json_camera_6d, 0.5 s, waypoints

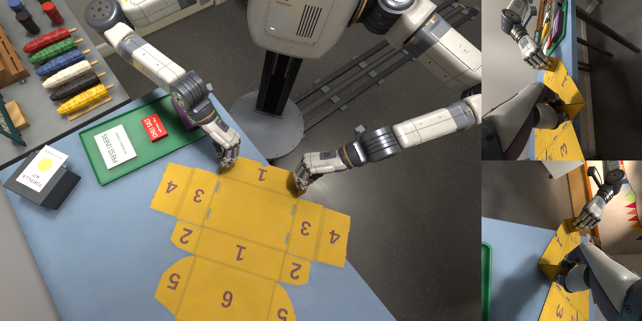R -47 -5 742, -12 78 62, 97 23 -10, 0, tips 15 38 124, 21 52 125, 4 51 125, -13 50 121, -29 50 109. L 184 63 727, -25 74 63, 94 33 -2, 0, tips 15 -40 125, 21 -53 125, 4 -53 125, -13 -52 121, -28 -51 109. Base. Camera 1537, 5 -36 -93
{"right": {"position": [-0.047, -0.005, 0.742], "rotation": [0.215, -0.589, 0.779, 0.969, 0.227, -0.096], "gripper": 0.000, "thumb": [0.015, 0.038, 0.124], "index": [0.021, 0.052, 0.125], "middle": [0.004, 0.051, 0.125], "ring": [-0.013, 0.050, 0.121], "little": [-0.029, 0.050, 0.109]}, "left": {"position": [0.184, 0.063, 0.727], "rotation": [0.219, -0.586, 0.780, 0.943, 0.332, -0.015], "gripper": 0.000, "thumb": [0.015, -0.040, 0.125], "index": [0.021, -0.053, 0.125], "middle": [0.004, -0.053, 0.125], "ring": [-0.013, -0.052, 0.121], "little": [-0.028, -0.051, 0.109]}, "base": [0.000, 0.000, 0.000]}

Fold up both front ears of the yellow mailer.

{"right": {"position": [-0.043, -0.019, 0.746], "rotation": [0.217, -0.589, 0.778, 0.970, 0.222, -0.102], "gripper": 0.003, "thumb": [0.015, 0.034, 0.125], "index": [0.021, 0.055, 0.125], "middle": [0.004, 0.054, 0.125], "ring": [-0.013, 0.055, 0.122], "little": [-0.029, 0.053, 0.109]}, "left": {"position": [0.187, 0.046, 0.733], "rotation": [0.215, -0.591, 0.777, 0.944, 0.331, -0.009], "gripper": 0.002, "thumb": [0.015, -0.036, 0.125], "index": [0.021, -0.056, 0.125], "middle": [0.003, -0.056, 0.126], "ring": [-0.014, -0.055, 0.122], "little": [-0.028, -0.053, 0.110]}, "base": [0.000, 0.000, 0.001]}
